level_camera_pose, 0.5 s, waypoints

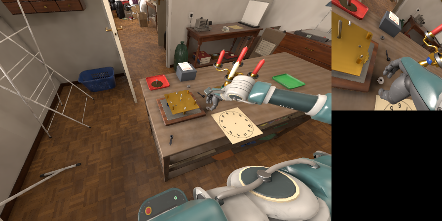R 245 448 412, 0 100 -1, -1 1 100, 36, tips 15 22 124, 24 72 125, 6 73 125, -10 40 66, -22 39 59. Base. Head -20 50. Camera 1356, 0 77 64, 100 0 0
R561612353500600499499501600036t500500500i500500500m500500500r500500500l500500500 B500500500 E500500

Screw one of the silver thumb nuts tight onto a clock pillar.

R562618358500600500499500600036
